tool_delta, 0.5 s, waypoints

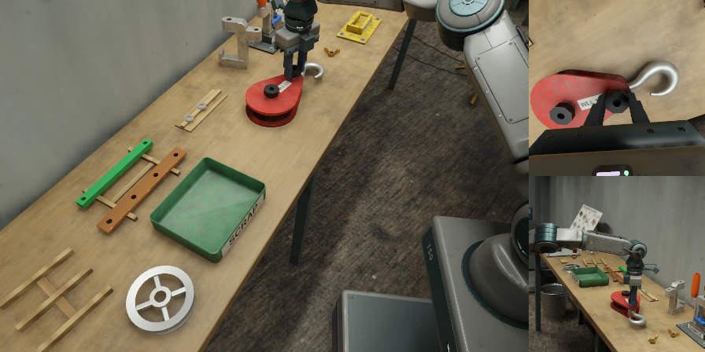R 86 567 834, 0 100 1, 76 0 65, 36. Camera 639, 1 77 64, 100 -1 0

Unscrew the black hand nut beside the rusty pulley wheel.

R499502503499500499514
